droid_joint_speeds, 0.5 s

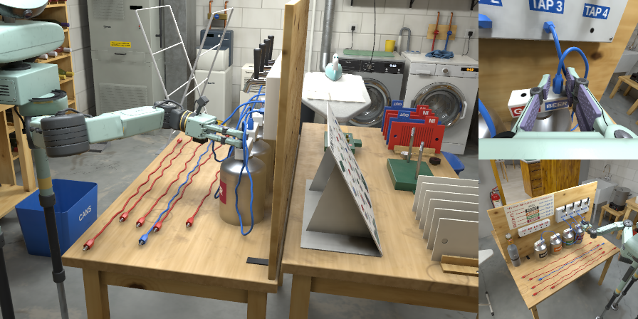R joints 57 104 -87 133 19 -91 -86, 800 5 1057, 96 -26 -11, -25 -97 6, 28. Torso joints 614. Base. Camera 996 -1189 1458, -15 92 -36, 98 17 3

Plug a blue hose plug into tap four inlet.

[0.00, 0.00, 0.05, 0.08, 0.05, -0.10, 0.02, 0.77, 0.000, 0.000, 0.000, 0.000]
